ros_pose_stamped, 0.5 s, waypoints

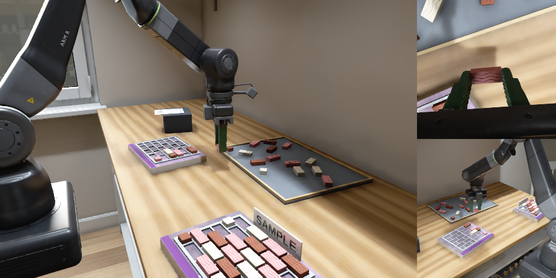R 566 23 74, 0 0 -100, -28 -96 0, 40. Base. Camera 191 -702 370, 40 86 -32, 90 -43 -2
pose: {position: {x: 0.5657, y: 0.0227, z: 0.0738}, orientation: {x: 0.990, y: -0.139, z: 0.000, w: 0.002}}
gripper: {position: 0.0403}
base: {forward: 0.0000, left: 0.0000, turn_left: 0.000}

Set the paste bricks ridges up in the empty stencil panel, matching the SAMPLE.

pose: {position: {x: 0.5076, y: 0.1209, z: 0.0667}, orientation: {x: 1.000, y: -0.004, z: -0.001, w: -0.002}}
gripper: {position: 0.0304}
base: {forward: 0.0000, left: 0.0001, turn_left: 0.000}
